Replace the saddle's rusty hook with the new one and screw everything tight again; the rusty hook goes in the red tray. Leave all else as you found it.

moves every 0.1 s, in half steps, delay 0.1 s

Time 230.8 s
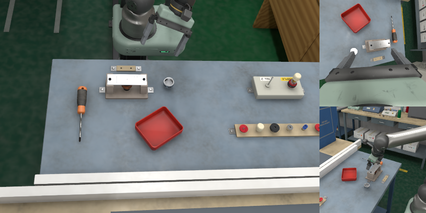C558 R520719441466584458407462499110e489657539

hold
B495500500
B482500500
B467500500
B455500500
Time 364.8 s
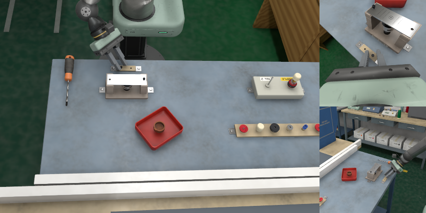C558 R491762454555568452435500424022e491659538

hold
R500500500500500500478
hold
hold
hold
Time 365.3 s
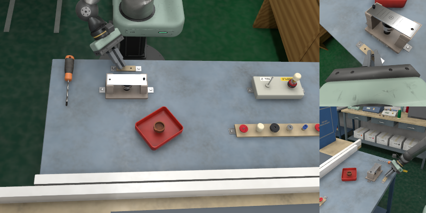C558 R491762454555568452435500424008e491659538

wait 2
R500496500
R500492500
R500488500
R500478497
R495452486
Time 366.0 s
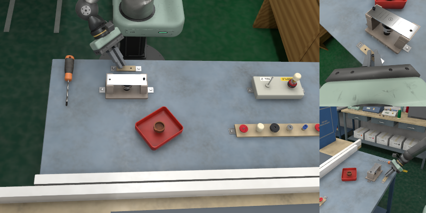C558 R491761454555568452435500424008e491659539

R490428470
R482426447
R477440428
R474464422
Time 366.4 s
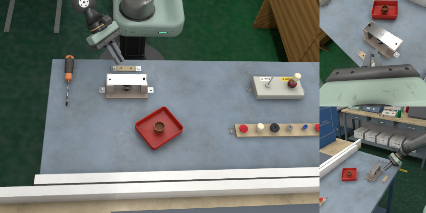C558 R489747448555568452435500424008e493658542

R475486426
R481504443
R488512465
R495510483
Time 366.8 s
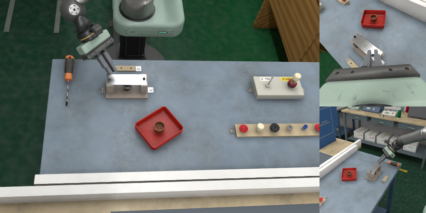C558 R484743432556568453435500424008e489661531

R499508493
R500504497
hold
hold
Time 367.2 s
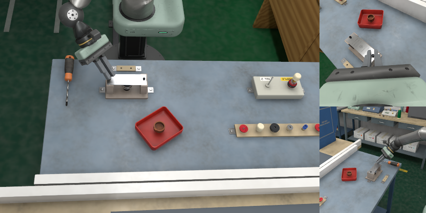C558 R483745430555568452435500424008e488663528

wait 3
R500502500
R500504500
R500506500
R499508501
R499510501
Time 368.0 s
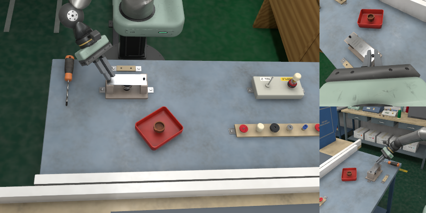C558 R483746430555568452435500424008e488663528

R500508500
hold
hold
hold
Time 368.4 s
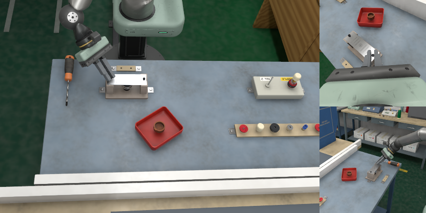C558 R483747430556568452435500424008e487663527

R500500500500500500514
hold
hold
hold
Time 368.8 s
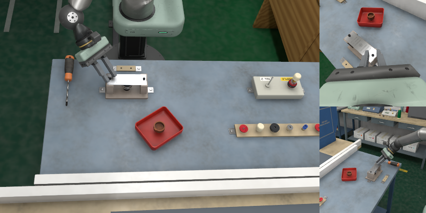C558 R483747430556568453435500424022e487663527

R500496500
R500492500
R487478510497504500500
R464458529493510499500
R443456550487520496511
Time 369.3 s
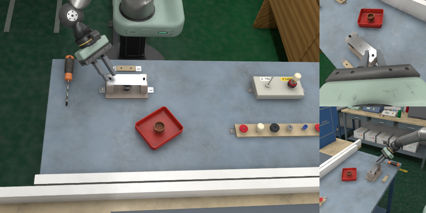C558 R482745430555568451434500425022e488662529

R426472561482534493500
R417494564476546487516
R412512564472554483500
R413528560468556481506
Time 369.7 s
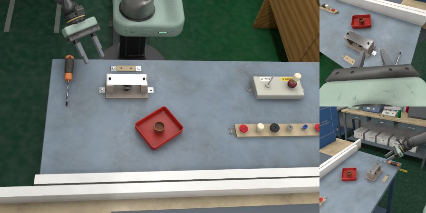C558 R467739443544557430417495444049e490658543

R416540554463554480500
R425550543466546483500
R440554525472534488500
R460546511480522494500
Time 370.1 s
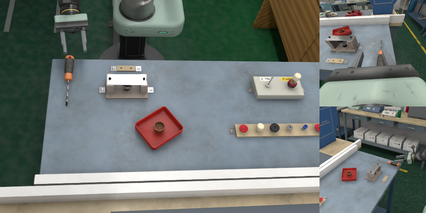C558 R450746454520533408402498478055e485659543

R479532501490512498500
R494516497
hold
R501500499500500500500
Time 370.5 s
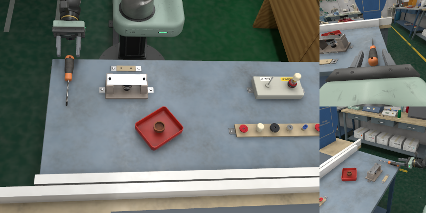C558 R443754457507521403400500492055e477663535

hold
R500500500
R500504497497500500500
R502508490490500498500
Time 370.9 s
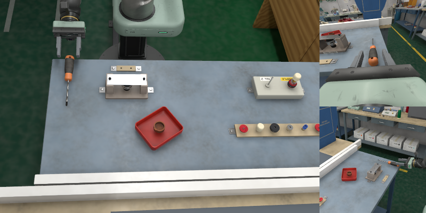C558 R443754456507521402400500492055e477663534

R503518480484500498500
R503526469480500500500e450540446
R505528468482500498500
R500526475490502498500
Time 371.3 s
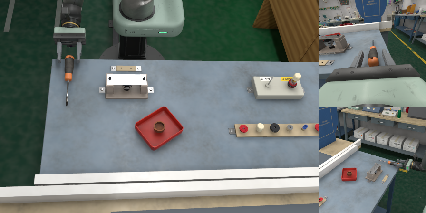C558 R443758452508510401400500492055e469668526

R502518482494500500500
R502510490497500500500
R500506497
hold
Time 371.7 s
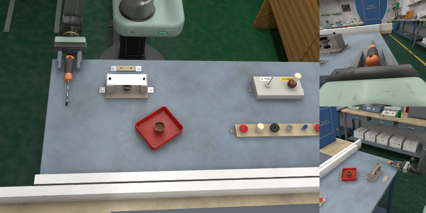C558 R444762448507505400400500493055e464674520

hold
R500500500500500500460
R500500500500500500460
R500500500500500500460
